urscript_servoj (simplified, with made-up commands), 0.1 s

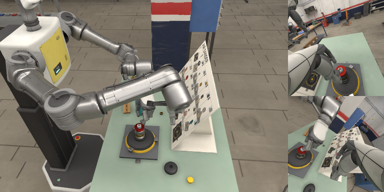R joints 80 58 -61 66 122 -82 -61, 731 -300 254, 0 0 -100, 6 100 0, 15, tips 16 29 122, 17 73 124, 7 47 80, -11 44 71. L joints 64 8 -50 90 61 -69 26, 581 -237 159, -24 -20 -95, -51 86 -5, 15, tips 16 -29 122, 18 -72 124, 7 -47 79, -11 -44 70. Torso joints 779. Base. Camera 729 -917 910, -13 74 -66, 99 14 -4
right: servoj([1.3997, 1.0196, -1.0675, 1.1590, 2.1334, -1.4266, -1.0653])
right: rq_move(218)
right: set_thumb([0.016, 0.029, 0.122])
right: set_index([0.017, 0.073, 0.124])
right: set_middle([0.007, 0.047, 0.080])
right: set_ring([-0.011, 0.044, 0.071])
left: servoj([1.1209, 0.1377, -0.8734, 1.5700, 1.0620, -1.2027, 0.4533])
left: rq_move(219)
left: set_thumb([0.016, -0.029, 0.122])
left: set_index([0.018, -0.072, 0.124])
left: set_middle([0.007, -0.047, 0.079])
left: set_ring([-0.011, -0.044, 0.070])
set_torso([0.779])
set_base([0.000, 0.000, 0.0000])

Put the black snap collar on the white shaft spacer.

right: servoj([1.4017, 1.0186, -1.0676, 1.1583, 2.1331, -1.4277, -1.0638])
right: set_index([0.017, 0.073, 0.123])
right: set_middle([0.006, 0.047, 0.080])
right: set_ring([-0.011, 0.043, 0.071])
left: servoj([1.1599, 0.2286, -0.8619, 1.6248, 1.1335, -1.2263, 0.4538])
left: rq_move(220)
left: set_middle([0.007, -0.047, 0.080])
left: set_ring([-0.011, -0.044, 0.071])
set_torso([0.778])
set_base([0.000, 0.000, -0.0003])
